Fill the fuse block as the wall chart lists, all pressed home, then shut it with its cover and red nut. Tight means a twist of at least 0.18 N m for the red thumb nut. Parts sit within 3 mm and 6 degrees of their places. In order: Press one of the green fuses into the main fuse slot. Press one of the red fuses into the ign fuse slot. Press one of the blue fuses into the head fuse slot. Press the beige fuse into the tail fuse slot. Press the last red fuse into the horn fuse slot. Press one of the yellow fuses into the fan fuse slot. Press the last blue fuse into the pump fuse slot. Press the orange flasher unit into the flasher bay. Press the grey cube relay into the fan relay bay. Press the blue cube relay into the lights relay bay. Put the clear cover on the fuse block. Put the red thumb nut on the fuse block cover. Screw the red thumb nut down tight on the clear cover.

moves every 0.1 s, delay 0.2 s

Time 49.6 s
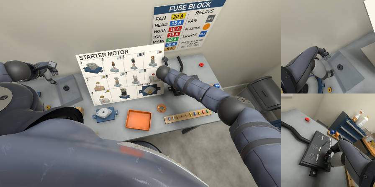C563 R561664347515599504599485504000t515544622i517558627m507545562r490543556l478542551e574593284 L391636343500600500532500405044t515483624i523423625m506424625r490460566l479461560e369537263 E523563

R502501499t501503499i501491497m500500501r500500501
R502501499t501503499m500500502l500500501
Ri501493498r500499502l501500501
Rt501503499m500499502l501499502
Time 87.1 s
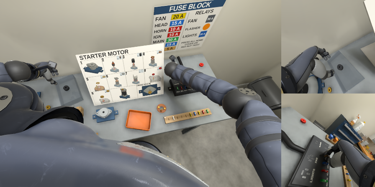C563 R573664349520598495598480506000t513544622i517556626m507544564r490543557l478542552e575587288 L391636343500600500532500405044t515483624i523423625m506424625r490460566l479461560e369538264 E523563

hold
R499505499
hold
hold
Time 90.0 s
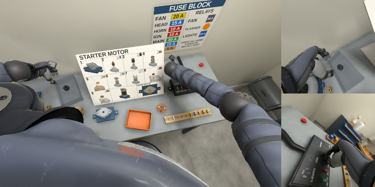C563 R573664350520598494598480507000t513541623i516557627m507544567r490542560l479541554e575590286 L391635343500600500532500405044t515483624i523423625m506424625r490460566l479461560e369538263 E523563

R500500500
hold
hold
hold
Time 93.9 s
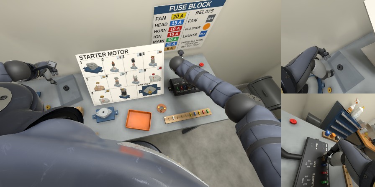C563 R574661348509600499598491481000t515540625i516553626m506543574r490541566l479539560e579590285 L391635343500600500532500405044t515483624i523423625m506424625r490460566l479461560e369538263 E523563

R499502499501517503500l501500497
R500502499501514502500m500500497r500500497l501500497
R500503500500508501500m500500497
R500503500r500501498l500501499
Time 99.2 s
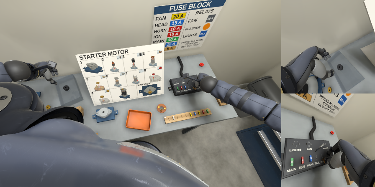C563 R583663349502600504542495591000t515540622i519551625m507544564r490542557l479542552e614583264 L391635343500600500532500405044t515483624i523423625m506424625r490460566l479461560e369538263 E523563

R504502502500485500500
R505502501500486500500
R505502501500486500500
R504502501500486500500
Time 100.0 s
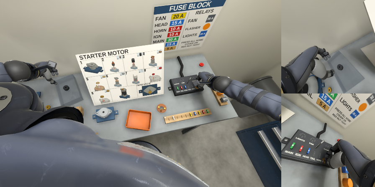C563 R586663351500600505500495600000t515541622i519551625m507544564r490542557l479542552e619576262 L391635343500600500532500405044t515483624i523423625m506424625r490460566l479461560e369538263 E523563

R504502501500486501500
R502502502500485500500
R500499507502486501500
R506502503501489500500
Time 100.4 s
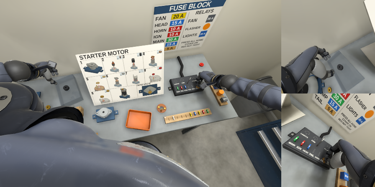C563 R587663352499600504479496598000t515541622i519551625m507544564r490542557l479542552e618568268 L391635343500600500532500405044t515483624i523423625m506424625r490460566l479461560e369538263 E523563

R509503500499494498500
Rt499500500i499498499m500500501r500500501l500499501
Rt500501500i500496499l500499500
Rr499500500
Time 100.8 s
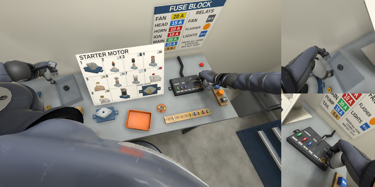C563 R589663352498600505463495593000t515541621i519552625m507544564r490542557l479542552e610554280 L391636343500600500532500405044t515483624i523423625m506424625r490460566l479461560e370538263 E523563

Ri500496498r500500499
Rm500500499r500500499l500501500
R499502500
R500498500
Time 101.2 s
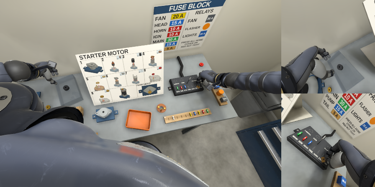C563 R589663353499600504463495593000t515542621i519552626m507544565r490542558l478541552e609554281 L391635343500600500532500405044t515483624i523423625m506424625r490460566l479461560e369538263 E523563

R500494500t501501499
R500488500t500499500i500500501m500500501
R500486500t500492502i499505502m500500505r500499504l501498503
R500488500i499504501m500499510r500498509l501498507
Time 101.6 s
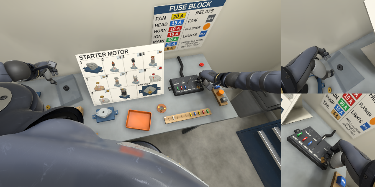C563 R589662352499600504463496593000t514541622i518551625m507544564r490542557l478542552e610553280 L391635343500600500532500405044t515483624i523423625m506424625r490460566l479461560e369538263 E523563

R500492500t500496501i499501500
R500496500i499500500
R500499500i500501500l500500501
R500500500t501501501i500501500
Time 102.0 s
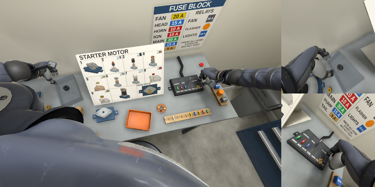C563 R589657352499600504463496593000t514534623i517552626m507543573r490540565l479539558e611549279 L391635343500600500532500405044t515483624i523423625m506424625r490460566l479461560e369538263 E523563

Rt501498500i500498499
Rt501499500
Rt500493501i499508502
Rt500480503i498528504
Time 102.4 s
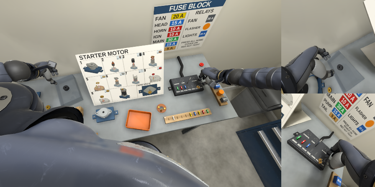C563 R589657352499600504463496593000t515534624i517552626m507543574r490540566l479539559e611549279 L391635343500600500532500405044t515483624i523423625m506424625r490460566l479461560e369538263 E523563

Rt499465501i498540501
Rt500463498i499537498
hold
Ri501515496
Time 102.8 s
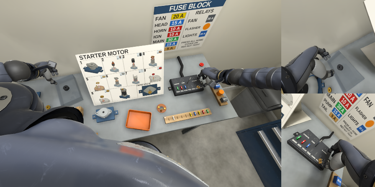C563 R589657352499600504463496593032t515513626i515578629m507543574r490540566l479539559e611549279 L391635343500600500532500405044t515483624i523423625m506424625r490460566l479461560e369538263 E523563

Rt500496499i500508498
hold
hold
R500501499501504501500t500506501i500488501
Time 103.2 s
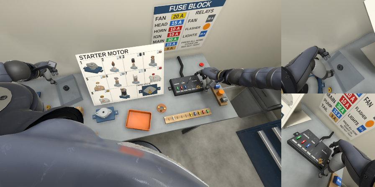C563 R589657352499600504463496593070t515489623i515604624m507543574r490540566l479539559e611549279 L391635343500600500532500405044t515483624i523423625m506424625r490460566l479461560e369538263 E523563

R500501499501509503500t500511501i500489501
R501502498500514504500t500514501i500488499e519523477
R500501498501517504500t500511497i500486487e519529473
R501501498501519504500t500511491i501485483
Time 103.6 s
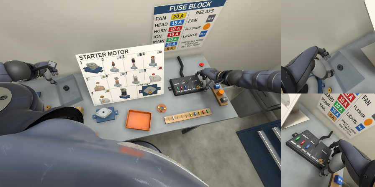C563 R589657352497600505470495595060t515494624i515595625m507543574r490540566l479539559e615552276 L391636343500600500532500405044t515483624i523423625m506424625r490460566l479461560e369538263 E523563

R501501498501519504500t501512483i501490486
R500502498501519504500t501509486i501491495
R500502499501519503500t501511491i501492499
R501502498501518504500t501510497
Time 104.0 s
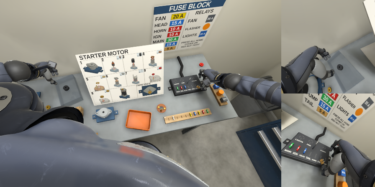C563 R588658351492599507497493600034t516511615i516577609m507543574r490540566l479539559e621565265 L391636343500600500532500405044t515483624i523423625m506424625r490460566l479461560e369538263 E523563

R500502498501518504500t500502499i501497499
R500502498501518504500t500507498i502490496m500500498r500500498l500500498
R499501498501518504500t500501500i500499500m499500500r500500499l501500500
R500502498501519504500t500502500i499503501r500500501l500500501e496510499
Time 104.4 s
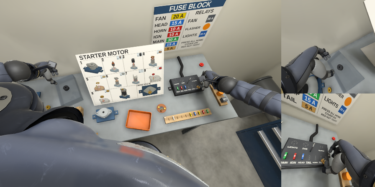C563 R589659351489599511526492596019t517522607i517569608m507543574r490540566l479539559e622574259 L391636343500600500532500405044t515483624i523423625m506424625r490460566l479461560e369538263 E523563

R499502498501519504500i499505502r500500501
R499502498501518504500
R499502498500518504500
R500502498501518503500
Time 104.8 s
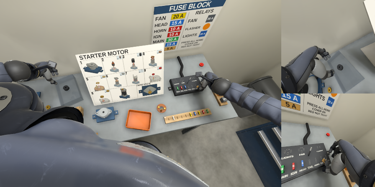C563 R589659350486598516552494585016t517525606i517569607m506543574r490540566l478539560e620579258 L391635343500600500532500405044t515483624i523423625m506424625r490460566l479461560e369538263 E523563

R500502498502518503500
R499502498502519503500e492509504
R499502498502519503500
R500502499502518502500
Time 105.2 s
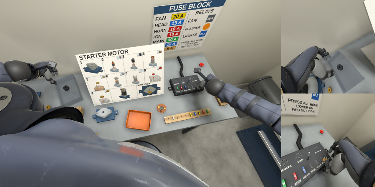C563 R588660349486597522574496567016t517525606i517569608m506543574r490540566l478539560e617585258 L391635343500600500532500405044t515483624i523423625m506424625r490460566l479461560e369538263 E523563

R500502499503518501500
R500502499504519501500
R499502499504519501500e487509507
R499502499504518500500
